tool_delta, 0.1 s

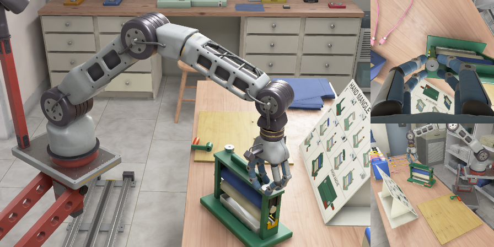R 209 742 1030, 0 100 0, -65 0 76, 19, tips 18 -17 147, 18 18 146, -18 18 146, -18 -18 146. Base. Camera 947, -1 47 88, 100 1 0

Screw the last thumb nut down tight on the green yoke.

R500500505500500500492t500505500i500496500m500496500r500504500 B500500500
